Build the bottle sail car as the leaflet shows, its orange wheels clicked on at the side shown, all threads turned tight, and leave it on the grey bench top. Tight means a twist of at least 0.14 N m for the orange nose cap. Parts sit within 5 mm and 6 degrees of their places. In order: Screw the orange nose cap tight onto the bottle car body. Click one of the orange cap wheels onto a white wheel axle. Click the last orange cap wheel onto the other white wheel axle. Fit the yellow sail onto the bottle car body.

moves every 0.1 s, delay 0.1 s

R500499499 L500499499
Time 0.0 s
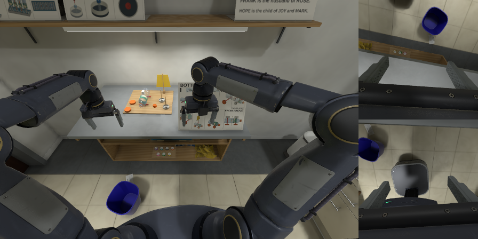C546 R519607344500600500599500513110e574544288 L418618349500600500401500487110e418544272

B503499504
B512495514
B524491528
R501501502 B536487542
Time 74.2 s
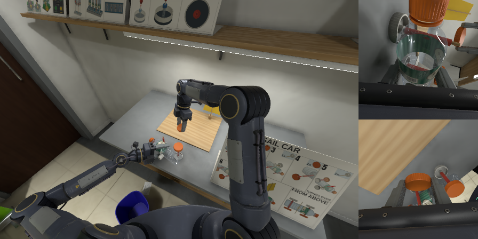C546 R500641366488597480542486410047e540555312 L485659344589525538518404521057e373643272

R471498486496494518500
R470498486496494517500
R470499486496494517500
R472499486496494516500
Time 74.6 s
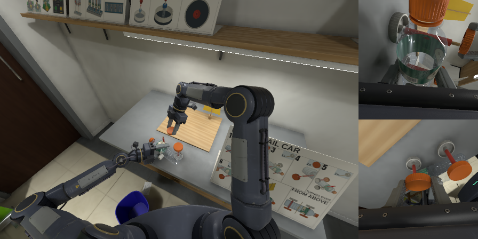C546 R487641360467590472553493415047e544557314 L485659344589525538518404521057e373643272

R477501488497495514500
R484502491498496510500
R492502494499498506500
R498500498499499502500
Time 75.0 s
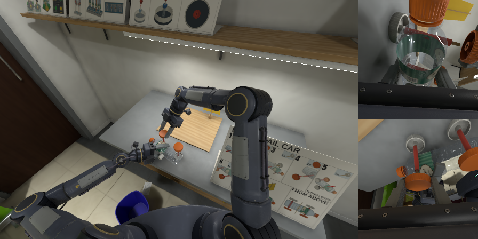C546 R478642356454582466559500419047e546560317 L485659344589525538518404521057e373643272

R500499499
hold
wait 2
R501500499
R501502499501500500500
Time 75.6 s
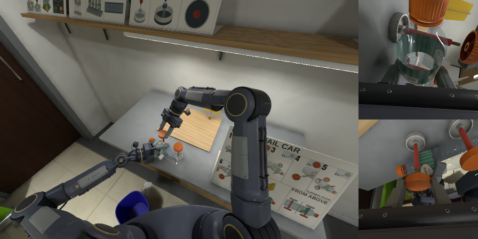C546 R478642356453581465560500420047e546560318 L485659344589525538518404521057e373643272

R501503499
R501504499
R501505499
R500505499
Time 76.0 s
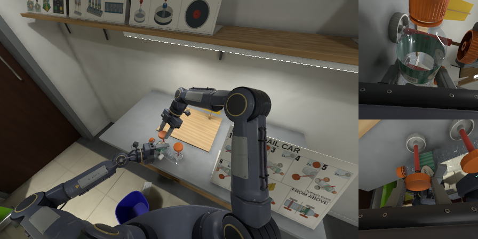C546 R478643356453581466560500420047e546561318 L485659344589525538518404521057e373643272

R500505499
R501505499
R501505499
R501505499
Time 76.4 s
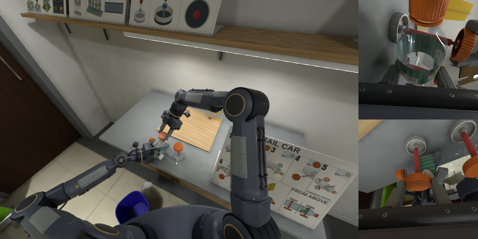C546 R477646356453581466560500420047e546562319 L485659344589525538518404521057e373643272

R501505499
R501506499
R501508499
R501510499
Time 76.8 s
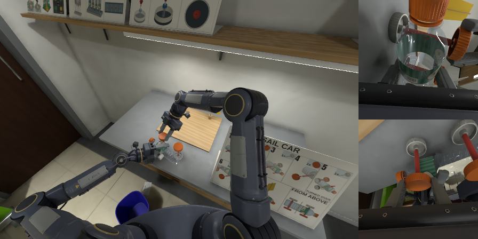C546 R477647356453581466560501420047e546562320 L485659344589525538518404521057e373644272

R501512499 L501500499500500500500
R501500499500500500500
hold
L500499499
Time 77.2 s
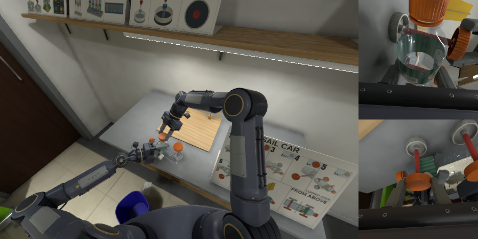C546 R477647356452581465560501420047e546563320 L485660345589525538518404521057e373644272

L500498499
hold
R501500499500500500500
R501500499500500499500
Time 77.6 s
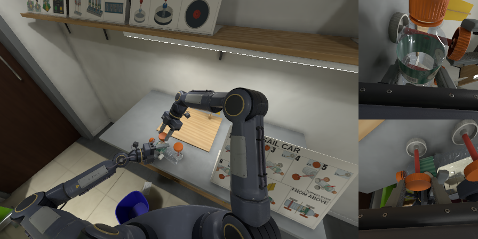C546 R477647356453581465560501420047e546562320 L485659344589525538518404521057e373643272

R501499499
R501497499
hold
R501496499
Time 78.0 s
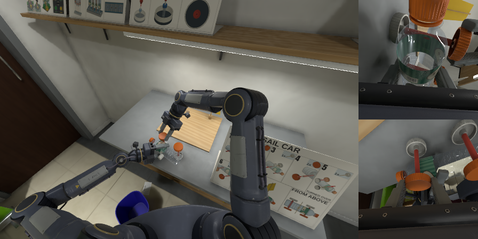C546 R477646356453581465560500420047e546562319 L485659344589525538518404521057e373644272

hold
hold
R501499499
R501500499
R501502499500500500515
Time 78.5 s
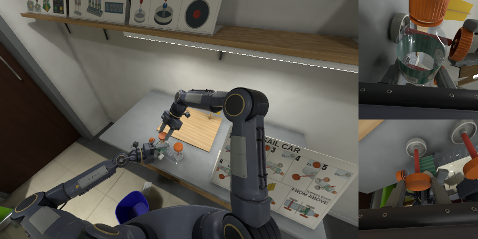C546 R477646356453582466560500420047e546562319 L485659344589525538518404521057e373644272

hold
hold
hold
hold
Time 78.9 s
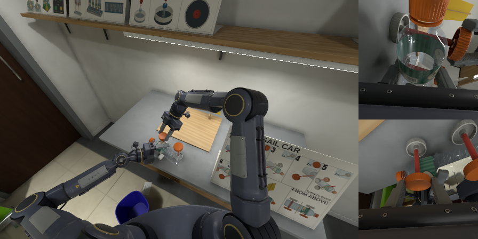C546 R477647356453582466560500420055e546562319 L485659344589525538518404521057e373643272

hold
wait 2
R501494499
R502487500501500500497
R508481504503499498500 L501495499
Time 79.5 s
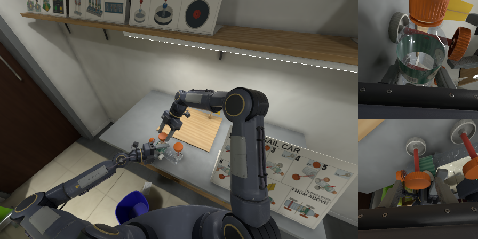C546 R478645356454582466560500420062e546562319 L485659344589525538518404521057e373644271

R515478509506498495500 L501490499499500501500
R524481516509497492500 L501486499495500504500
R532486522512496490500 L500485499492500507500
R535490524513495489500 L501488499489500509500
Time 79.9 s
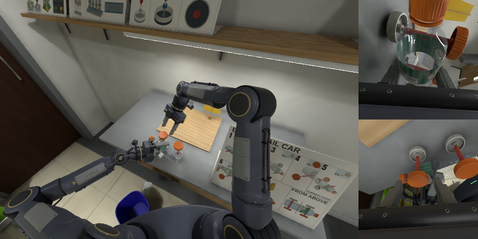C546 R485637361462589473563503422059e546557315 L485655344588530537522406526057e372636274

R535491524514495488477 L503492499486500510500
R536491525514495487500 L506495499485500512500
R536490525514495488500 L509497498485500512500
R536489526514495488500 L510497498485499512500
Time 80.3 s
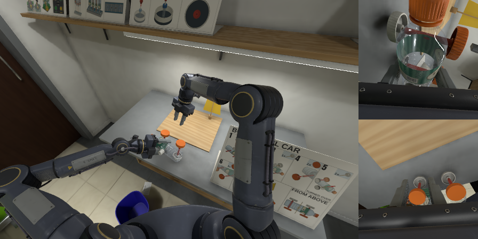C546 R500634372480597490569507428036e546554311 L486652344582550528535417544057e374611283

R537489526514495488500 L510498498485499512500
R536489526515495488500 L510498499485500512500
R536489525515495488500 L510498498485500512500
R535488525514495487500 L509497498485500512500
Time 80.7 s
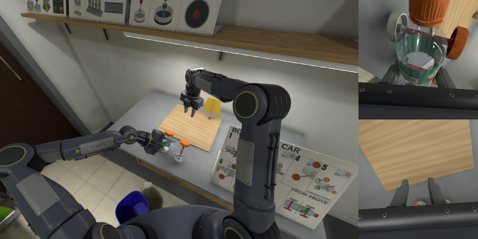C546 R515629384497599510576509435036e547552308 L490652344571568515548437561057e384593292

R536487526514495487500 L509497498485500511500
R535487526514495488500 L509499498485500511500
R535488525514495488500 L509501497485500512500
R534487525514495488500 L509502497486500512500
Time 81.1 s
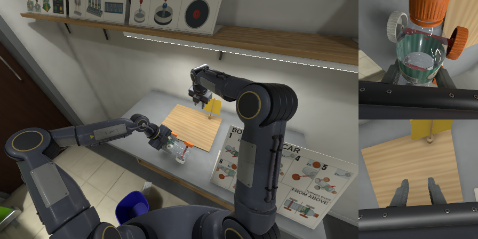C546 R530624395513594530582507443036e548550305 L494651343558581498556461573057e395586300

R534487525515495488500 L510503498486500511500
R534487524515495488500 L509504498485499511500
R532487524514495489500 L509504497485500511500
R529487521512496490500 L509504497486500512500
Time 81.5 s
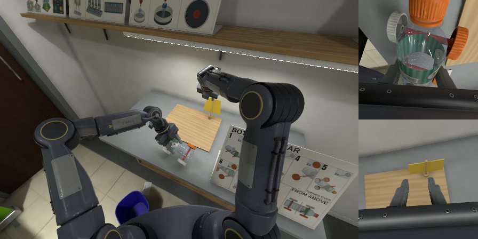C546 R545619407525582551587504451036e548548303 L498653342544587479560488579057e408584309

R525489517510497491500 L509504497486500512500
R515493510507498494500 L508504497485500511500
R507496505 L508505497486500510500
R502498501501499499500 L506509498490500508500
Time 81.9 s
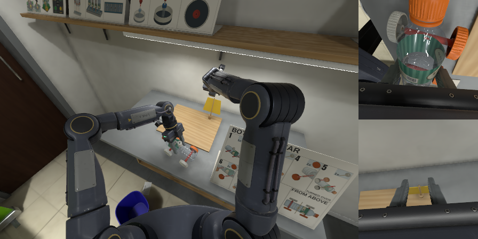C546 R553615413531572562589500455036e548548303 L501655342529587460560516579057e422587317

L504512498493500506500
L501512499
L501509499
L500505499
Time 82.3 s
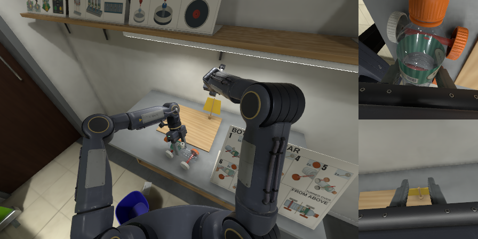C546 R553615414531572562590500456036e548548303 L503660341523585452558527577057e430592321

L499501499500499500500
hold
hold
hold
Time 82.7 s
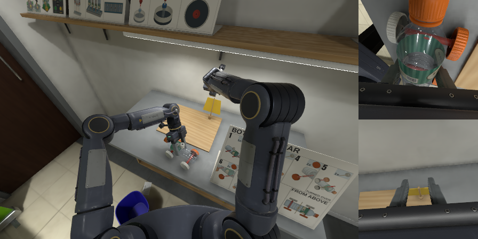C546 R553615414531572562590500456036e548548303 L503661341523585452558527577057e430592321

hold
hold
R498499499
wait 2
R500499498
hold
R500501499 L500500499500500500519
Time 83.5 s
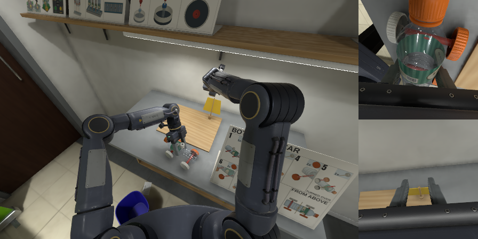C546 R553615414531572562590500456036e548548303 L503661341523585452558527577057e430592321

R501507501
R502515503
R503522505501501500500
R503522505
